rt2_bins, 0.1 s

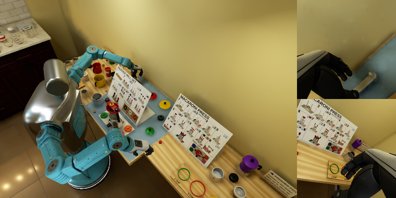R 598 -350 324, 0 -1 -100, 99 17 0, 36, tips 15 21 125, 24 72 126, 7 73 125. L 538 528 66, 0 0 -100, -76 -65 0, 33, tips 15 -23 124, 24 -71 125, 6 -71 125. Base. Camera 634 -768 1199, 0 67 -75, 100 0 0

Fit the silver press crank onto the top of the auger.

0 128 128 128 128 128 128 159 128 128 128 128 128 128 128 128 128 127 131 121 128 128 128 168 128 128 128 128 128 128 128 128 128 128 128 128
